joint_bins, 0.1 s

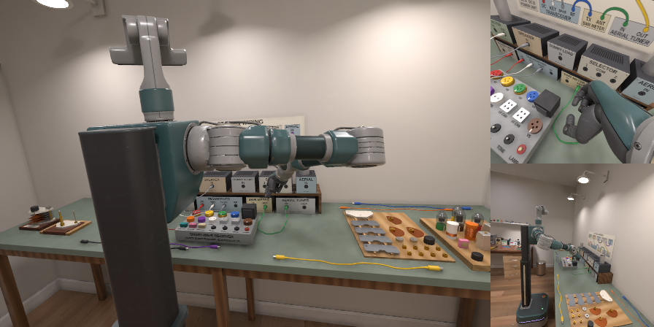R joints 76 75 -96 114 77 -30 42, 499 -194 165, -6 44 -90, 99 15 0, 9, tips 17 29 106, 18 64 108, 6 43 74, -10 40 66, -21 39 59. Torso joints 771. Base. Camera -468 -324 529, 95 21 -21, 20 -98 -6

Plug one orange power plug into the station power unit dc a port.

128 128 128 128 128 128 128 25 128 128 128 128 128 128 128 128 128 128 128 128 128 128 128 128 128 109 128
